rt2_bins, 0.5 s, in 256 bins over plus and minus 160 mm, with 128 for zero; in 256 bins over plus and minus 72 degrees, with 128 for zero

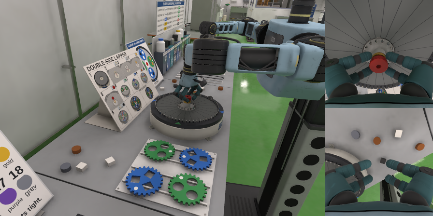R 342 -311 153, 0 1 -100, -72 -69 0, 26, tips 19 -21 109, 19 21 109, -19 21 109, -19 -21 109. L 403 -26 89, 0 0 -100, 65 76 0, 23, tips 19 20 109, 19 -20 109, -19 -20 109, -19 20 109. Base. Camera 376 834 503, 14 -87 -47, -98 -17 3

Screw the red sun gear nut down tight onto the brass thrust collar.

0 128 128 128 128 128 128 196 128 128 128 128 128 128 128 128 128 128 128 128 128 128 127 128 128 161 236 128 124 128 128 132 128 128 130 127 128 123 128 128 128 128
